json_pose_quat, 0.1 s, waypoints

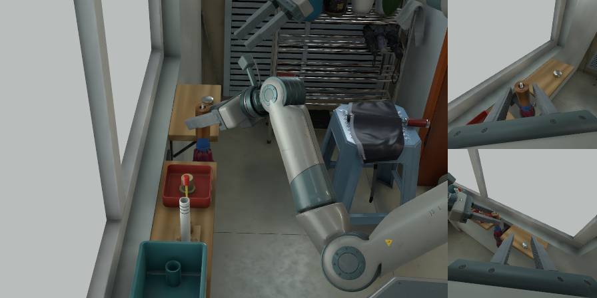R 642 -241 186, 72 40 -57, 49 -87 0, 46. L 728 -36 87, 68 -46 -57, -57 -82 0, 56. Camera 598 1040 831, 6 -79 -61, -100 -8 2
{"right": {"position": [0.642, -0.241, 0.186], "rotation": [0.116, -0.857, -0.224, -0.449], "gripper": 0.046}, "left": {"position": [0.728, -0.036, 0.087], "rotation": [0.136, 0.846, -0.265, 0.442], "gripper": 0.056}}

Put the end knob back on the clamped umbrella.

{"right": {"rotation": [0.117, -0.857, -0.226, -0.448]}, "left": {"position": [0.727, -0.037, 0.088], "rotation": [0.135, 0.846, -0.265, 0.443]}}
